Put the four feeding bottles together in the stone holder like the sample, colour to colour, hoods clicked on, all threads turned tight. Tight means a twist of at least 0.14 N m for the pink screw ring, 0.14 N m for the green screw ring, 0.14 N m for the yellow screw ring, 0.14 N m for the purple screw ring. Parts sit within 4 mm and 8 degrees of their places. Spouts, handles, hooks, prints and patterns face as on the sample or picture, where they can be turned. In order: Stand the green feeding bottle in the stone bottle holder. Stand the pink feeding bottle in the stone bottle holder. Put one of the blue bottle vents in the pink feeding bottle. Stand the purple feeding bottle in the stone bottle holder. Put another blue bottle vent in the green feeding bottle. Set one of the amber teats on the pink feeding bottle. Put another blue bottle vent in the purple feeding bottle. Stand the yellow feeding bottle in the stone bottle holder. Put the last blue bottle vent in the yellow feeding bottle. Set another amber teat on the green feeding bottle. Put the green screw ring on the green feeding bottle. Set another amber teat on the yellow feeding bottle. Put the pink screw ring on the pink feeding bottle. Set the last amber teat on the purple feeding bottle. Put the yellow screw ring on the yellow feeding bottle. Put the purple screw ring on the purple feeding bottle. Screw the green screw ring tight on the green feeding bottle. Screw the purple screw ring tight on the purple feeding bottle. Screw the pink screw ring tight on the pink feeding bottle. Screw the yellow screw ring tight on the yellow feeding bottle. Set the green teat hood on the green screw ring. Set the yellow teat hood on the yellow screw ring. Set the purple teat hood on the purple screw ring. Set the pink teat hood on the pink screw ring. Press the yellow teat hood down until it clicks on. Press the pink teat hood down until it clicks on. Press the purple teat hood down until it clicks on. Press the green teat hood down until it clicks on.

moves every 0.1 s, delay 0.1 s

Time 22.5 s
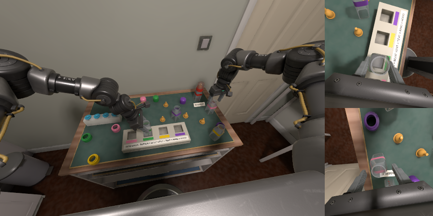C548 R586633382500600500405500469072e608541329 L479634331540591507517500401050e399540311

R500515499 L500505499
R500510499
R500505500 L500501499
hold
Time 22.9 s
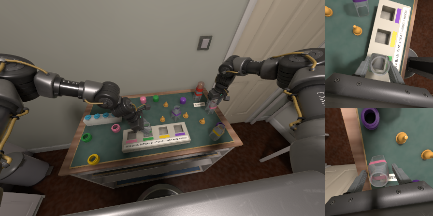C548 R586639382500600500405500469072e608544330 L479636331540591508517501402050e399541312

hold
hold
R500500499500500500473 L500501500499500500512
hold
R500500500
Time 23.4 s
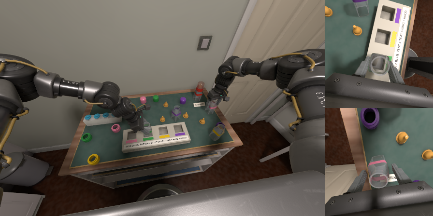C548 R586639382500600500405500469072e608544330 L479636331540591507517500402051e399542312

hold
hold
hold
R500498499 L500498500
R498492499500499500495 L500493500
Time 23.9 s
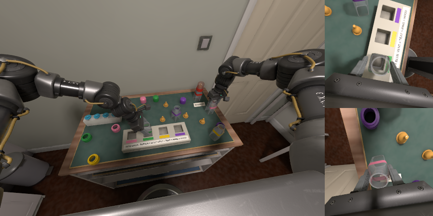C548 R586639382500600500405500469050e608544330 L479636331540591507517499402062e399542312

R495484498500497500500 L500485500
R483475494500490500500 L499472499
R471469488500481500500 L498462499
R455465482500471500500e490471500 L492461501500500501500
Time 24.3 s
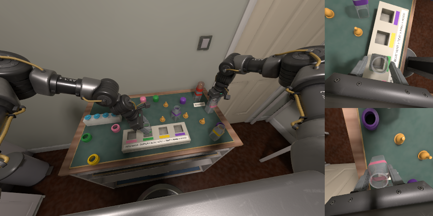C548 R582633380500600500408500461049e608538329 L479629331540591507517500402062e398535310

R446465478499465500500e484468501 L483470504500500502500
R442467476499463500500 L468485507500500504500
R441468476499462500500 L454498511499501505500
R440467477499462500500 L441506515498501507500e476494485
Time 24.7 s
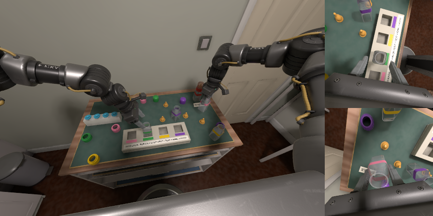C548 R563620372500600500434500425049e600527330 L471619333537593507517500402062e392528305

R440468477499462500500 L436509516498501508500e477495485
R440470476499461500500 L433510516499500508500e479495485
R439474474500460501500 L433510516499500508500
R438482474500459501500e457479502 L433509517499500508500
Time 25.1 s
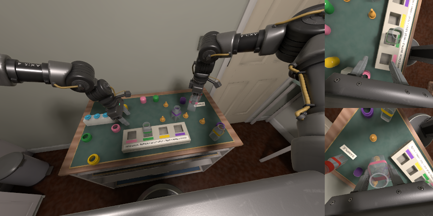C548 R540608362501600500481500402049e587517331 L446623338528596504516499401062e383526299

R436490474500458500500 L433509517499501509500e482509490
R435494475499458500500 L433509517499501509500e482514491
R434495474499458500500 L433510516499501508500e485516493
R434495474500458501500 L434510516499500508500e489513495
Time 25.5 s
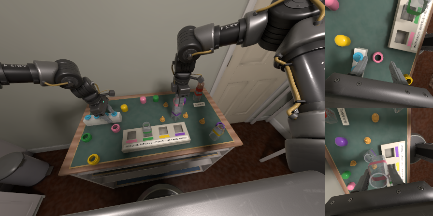C548 R515604352501600500536499407049e566511331 L420626344517598502515499401062e377531295

R435496474500458501500 L435509516499500509500e493513498
R435496474500458501500 L437508515500500509500e496512500
R435497474500457500500 L440508515500501508500e498515502
R435498474500458500500 L449507513500501507500
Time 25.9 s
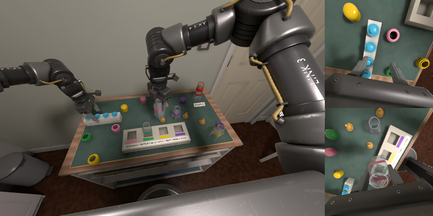C548 R490603341500600500581499441049e543509327 L395630350507600501515500401062e374536295

R437501475500459500500 L459506511499500506500
R444507477500464501500 L472503508
R455516482500470501500 L483502505500500503500
R467532486500477501500
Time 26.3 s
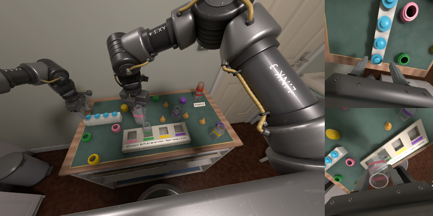C548 R467604332501600500599499489049e523511319 L381632353501600499515499401062e376538297

R474545490500482501500 L498500501
R480548492500487501500
R484542494500490500500e482537503
R490530496501493500500e489531504
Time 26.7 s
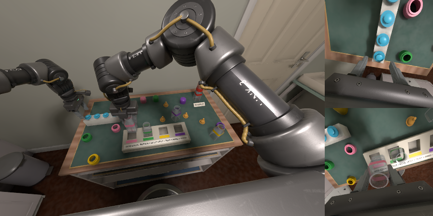C548 R457620327500600499599500512049e512523318 L379632354500600500515500401062e376538296

R494518497501496500500e495523504
R498508499
hold
hold
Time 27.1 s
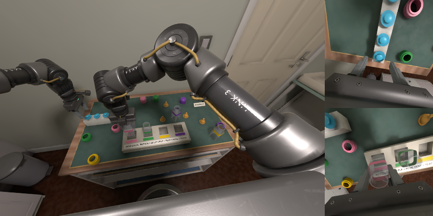C548 R455626326500600500599499517049e510529319 L379632354500600500515500401062e376538297

hold
R500506500 L501505500500500500473
R500513500499499500500e500514504 L501510500
R500521500e500523506 L501516500
R500523500 L500517500
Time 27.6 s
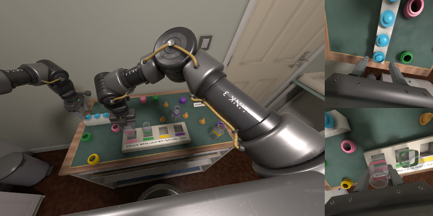C548 R455630327501600500598499518049e510534321 L379634354500600500515500401045e376540297

R501519500 L500514500
R500512499 L501509499
R500505499 L501504499
hold
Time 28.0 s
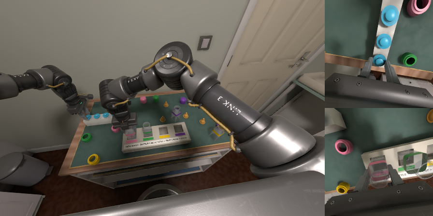C548 R455636326501600500598500518050e510538321 L380639353500600500515500401035e377543298

hold
R501501500500500500523 L500499500500500500479
hold
hold
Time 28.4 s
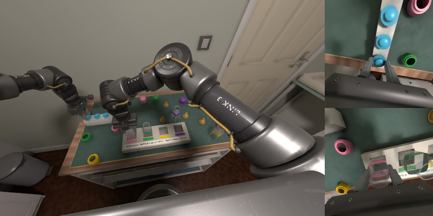C548 R455637327500600500598500518052e510538321 L379639354500600500515500401029e376543298

L500500500
R500499500
R500499500
R500498500 L500499500
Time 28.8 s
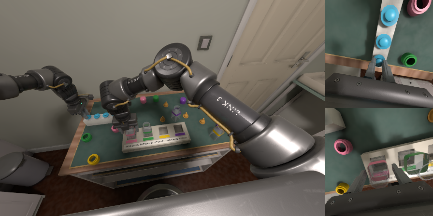C548 R455637326500600500598500518073e509538321 L379639354500600500515500401018e376543298

R500493500 L500493500500500500494
R500484500 L500484500
R501470500 L501467500
R502460500 L502454499
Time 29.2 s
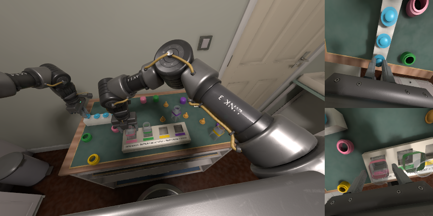C548 R455631326501600500598500518073e511535321 L379634353500600500515500401018e376539297

R509461504500499501500 L503447498
R519470509500497500500 L507449496
R535484519500493500500 L520459492
R547495526500490500500 L535471488
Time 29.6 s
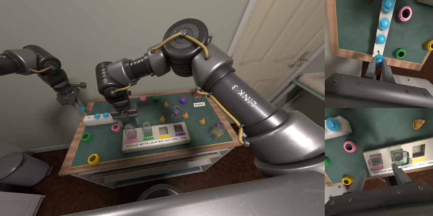C548 R461619330500600500598500522073e518525324 L383615353500600500515500401018e376528294

R557501532499489500500 L550480482
R560502533499489500500 L559483479
R561503533500488500500e551491515 L563484476e511480500
R561504532500488500500 L564485475e516477503
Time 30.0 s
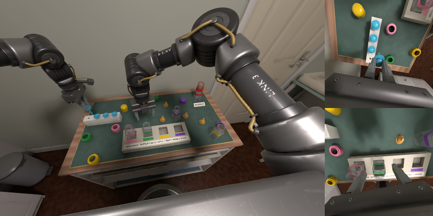C548 R483620343500600500593500536073e538522331 L403608345499600500515500401018e377521292

R561505533500488500500 L564485475e520479506
R561506533500488500500 L565485475e522484509
R558507532500488500500 L565485476
R555507531500489500500e542505505 L564485477e531481511
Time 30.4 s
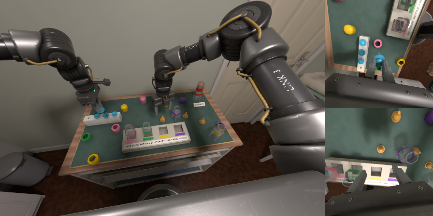C548 R506622356500600499586501551073e556521335 L427602336499600500515500401018e385514295

R548507526500491500500e537510505 L561486477e536477509
R539507520501493500500e529510503 L555488479e535480509
R526505514501495499500e519508502 L546495482e529490510
R516503509501497499500e512507502 L535506486e522501512
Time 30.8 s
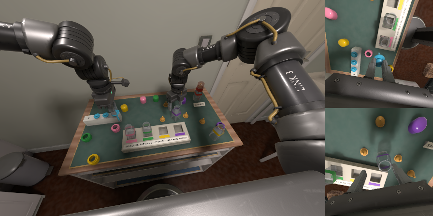C548 R521625365499600500580500560073e567524336 L448597329499600500515500401018e398507299

R506502504 L520524492e514514514
R501501501500499500500 L509538497e508524516
L502543499
L501540499e500532515
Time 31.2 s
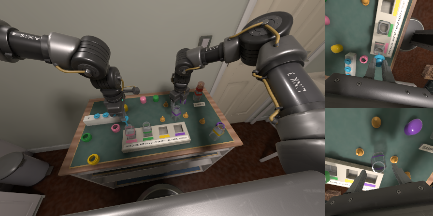C548 R523625366500600500579500561073e570525336 L455609326500600500515500401018e403514305

L500529499
R500500500 L500519500
R500500500 L500509500
hold
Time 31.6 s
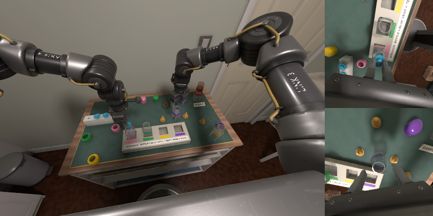C548 R523625366500600500579500561073e570526337 L455618326500600500515500401018e403522308

hold
L500499500
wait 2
R500505500 L500503500
R500512500 L499507500
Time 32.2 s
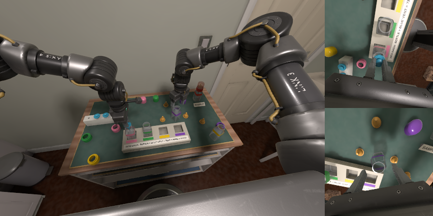C548 R523626366500600500579500561073e570526337 L455619326500600500515500401018e403522308

R500521500 L500512500
R499526500 L500513500
R499526500e499527506 L500511500
R500523500 L500506500
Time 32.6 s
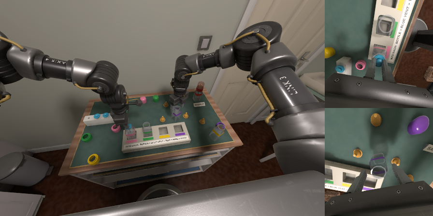C548 R523635366500600500579500561073e569533338 L454623326500600500515500401018e403526309

R500516500 L500503500
R501510500
R500504499
hold
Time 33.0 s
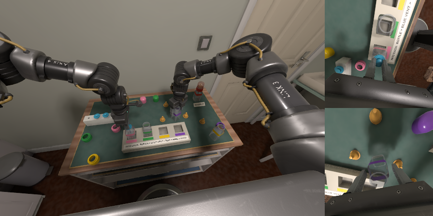C548 R523639366500600500579500561073e569538339 L454624327500600500515500401018e403526310

hold
hold
R500500500500500500473 L500501500500500500516
hold
hold
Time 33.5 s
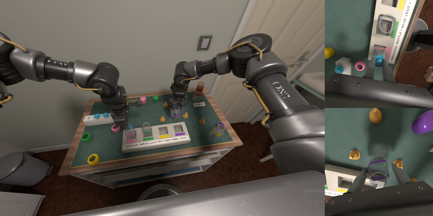C548 R523639366500600500579500561061e569538339 L454624327500600500515500401034e403526310

hold
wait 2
R500499500500500500495 L500498499
R500493499500502500500 L499492500
R500484498500506500500 L497485501
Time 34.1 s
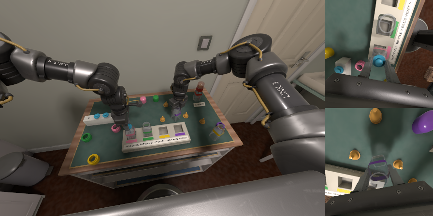C548 R523639366500600500579500561050e569537339 L454623326500600500514500401034e403526309

R501474492500517500500 L489481505
R501469486500529500500 L479482510
R501471480500542500500 L464493518
R500477477499551500500 L451504525
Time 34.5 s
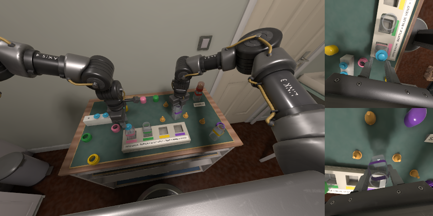C548 R523629362500600501593500538049e574532338 L449617329500600500514500401034e397522306

R500486475499555500500e513498498 L441514529
R500493475499557500500e510502499 L438517531
R501498475500557500500e507497498 L437519531
R502501474500557500500e505496498 L438518530
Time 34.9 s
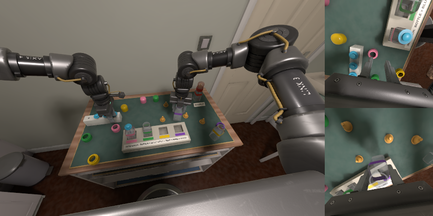C548 R524625353500600500594500467049e579532337 L427622340500600499515499401034e386527301

R502503475500556500500e504499499 L438518530
R501504476499554500500 L441516530501501500500e488519497
R501505480499546500500 L449515526e492520500
R501504484499537500500 L459512521
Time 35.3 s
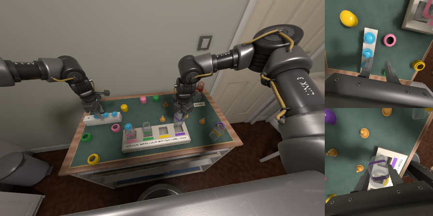C548 R524625344500600501549501413049e580532337 L404628351501600500514499401034e381534300

R501502488500526500500e500499500 L472508514
R501501492500517500500e498493499 L483505509
Re496490498
hold
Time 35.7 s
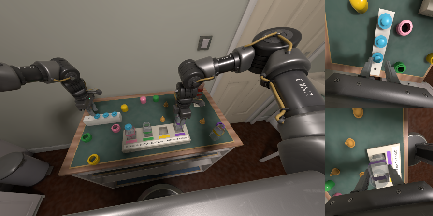C548 R525627339500600500518500402049e580531337 L393632356501600500514500401034e381537300

L500500500
hold
hold
R500506499 L501505500
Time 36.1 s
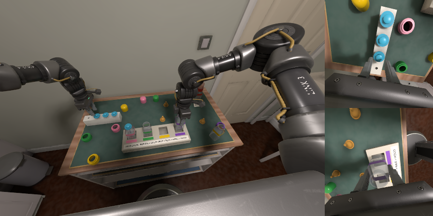C548 R525626339500600500518500402049e579530337 L393631356500600500514500401034e381537300

R500514499 L501510500
R500521499 L501516500
R499523500 L500517500
R500519500 L500514500
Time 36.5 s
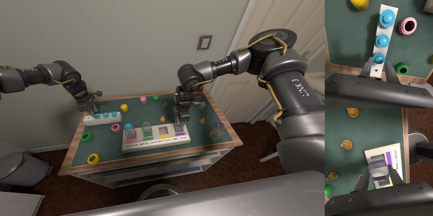C548 R525633339500600500518500402049e579536338 L393636356500600500514500401034e381540301

R500512500 L500509500
R500505500
L500501499
hold
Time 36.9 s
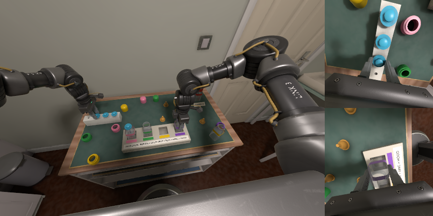C548 R524636339500600500518500402049e578538339 L393639356500600500514500401034e381541302

hold
hold
R500500500500500500512 L500500500500499500479
hold
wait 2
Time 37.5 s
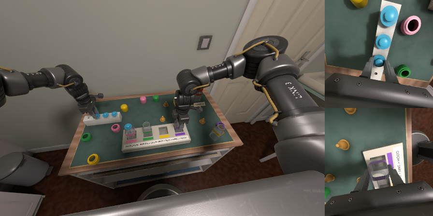C548 R525636339500600500518500402060e578538339 L393639356500600500515500401020e381541301

hold
hold
R500496500 L500496500
R500489500 L500488500500500500495
R500476500 L500473500
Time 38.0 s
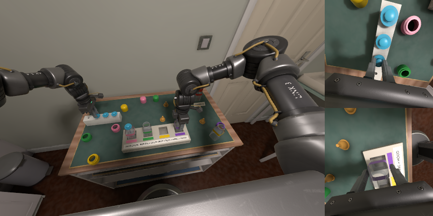C548 R524635339500600500518500402061e578537338 L393638356500600500515500401018e381540301

R501462499 L501457499
R499457503500497500500e503467492 L503447499
R497462511500491499500 L506446497
R493476525500479499500 L517455494
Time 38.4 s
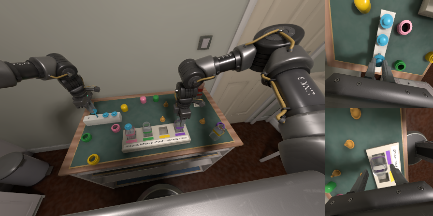C548 R524622340500600500520500402061e579526336 L394622356500600501515500401018e381529298

R488492541500466498500 L533468490
R485508553501456498500 L548480486
R482520561502450497500e458508506 L561484482
R482528563503447498500e454514506 L567486479
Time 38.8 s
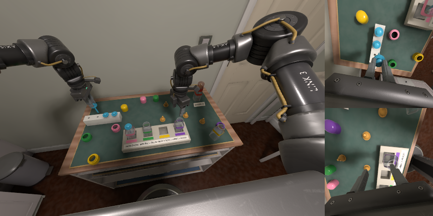C548 R520620356502600501561500421061e569526337 L407610352500600500515500401018e384522298

R482532563504447498500 L569486478e526481509
R482533562504448499500e457533505 L568486478e533477510
R482533561504450500500e459545504 L569486478e536479511
R484532555504455500500e460551501 L570486478e538485512
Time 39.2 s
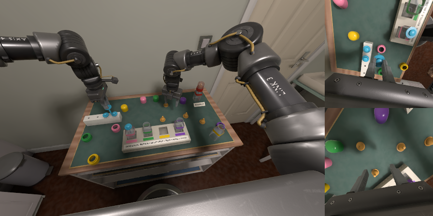C548 R512631380502600506598500478061e551538338 L433605344500600501515501401018e395515302

R486528545503463500500e459548498 L569487479
R489520533503472500500e463540494 L567486479
R492513522502481500500e470529493 L565486478
R496506513502489501500e483518495 L559489480
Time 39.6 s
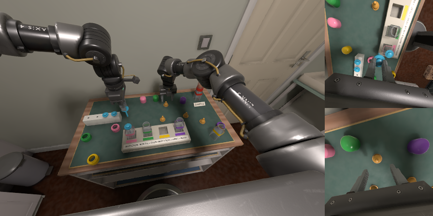C548 R507640395498600509597500524061e537553336 L459599336500600500515500401018e411510306

R499504505501495500500 L549497484
L535509489
L520528494
L508541497
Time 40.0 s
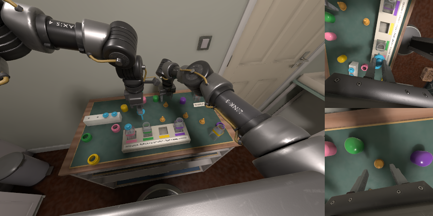C548 R506642398497600509595500531061e534556335 L477600331500600500515500401018e422512310

L502545499
L500538500
L500526500
L500514500
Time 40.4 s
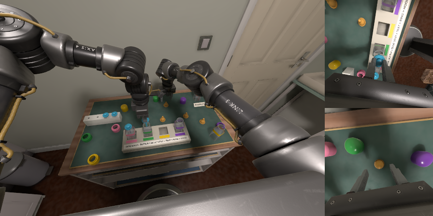C548 R506642398497600510595500531061e534556335 L478616331500600500515500401018e424523314

L500506499
hold
hold
hold
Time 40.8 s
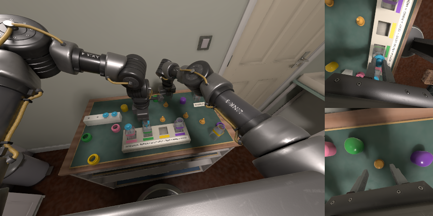C548 R506642398497600510595500531061e534556335 L478618331500600500515500401018e424524315

R500505500500500500467 L500503500
R500511500 L500507501
R500517499 L500512500
R499518500 L500513500
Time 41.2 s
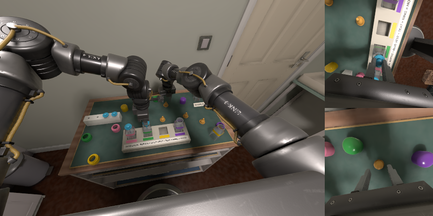C548 R506646398497600509595500531033e533559335 L478620331500600500515500401018e424526315

R499515500 L500510500
R500510500 L500506500
R500504500501500501500
hold
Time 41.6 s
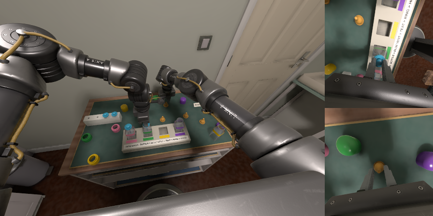C548 R506650398497599510595500531028e532563334 L478623331500600500515500401018e424528316

L500500500
hold
hold
hold
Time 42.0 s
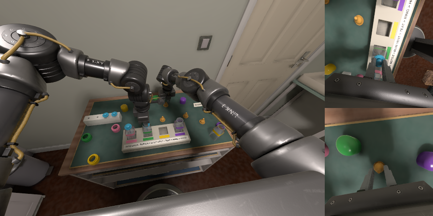C548 R506650398496599510595500531028e533562334 L478623331500600500515500401018e424528316

hold
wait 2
R500499500500500500479 L500500500500500500516
hold
hold
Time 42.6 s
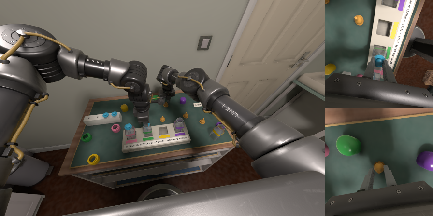C548 R506650398496599510595500531023e533562334 L478623331500600500515500401034e424528316

hold
hold
hold
R499497499 L500496500
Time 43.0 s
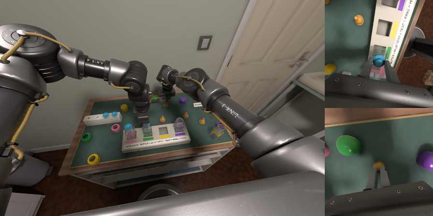C548 R506650398496599510595500531009e533562334 L478624331500600500515500401034e424528316

R498491498 L499490500
R494482492 L494483502
R487474482 L486479505
R478470469 L472483511500500499500
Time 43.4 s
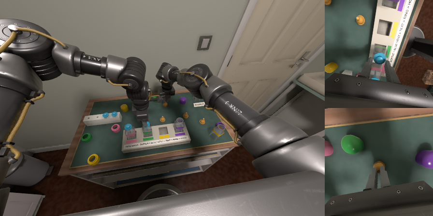C548 R503644395496599510595500531009e537555336 L476618332500600500515500401034e422524314

R470469459 L457492517500500498500
R464471453 L444502522500500497500
R462472451 L438507524500500497500e453504487
R462473450 L438512524500500498500
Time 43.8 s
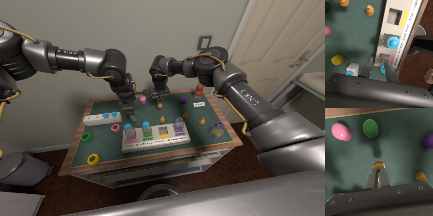C548 R491633378496599511595500531009e541543337 L457617339504600500515500401034e405524310

R463472450 L438515525500500498500
R463472449 L439518525501500498500
R463473450e476473488 L438518525501500498500
R463473451e472471485 L440518524501500498500
